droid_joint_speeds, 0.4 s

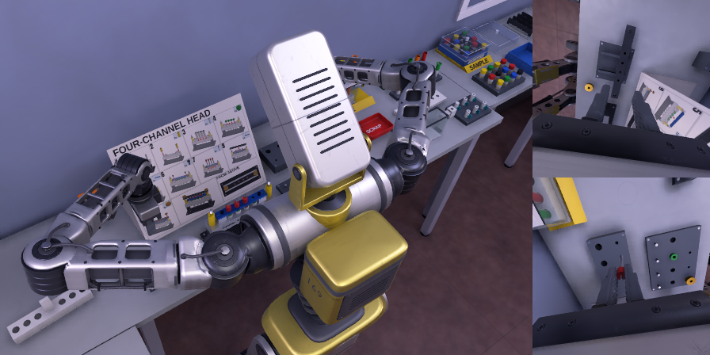R joints 96 54 -110 84 -84 75 -63, 493 -330 152, 0 1 -100, -100 -3 0, 12. L joints 106 67 -113 122 91 -80 -34, 364 271 187, 0 0 -100, 100 3 0, 36. Torso joints 465. Base. Camera -383 428 1216, 54 -37 -76, -53 -84 3

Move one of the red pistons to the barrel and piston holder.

[-0.20, -0.05, -0.01, -0.25, -0.02, -0.17, -0.18, 1.00, 0.00, 0.00, 0.00, 0.00, 0.00, 0.00, 0.00, 0.67, 0.000, 0.000, 0.000, 0.000]
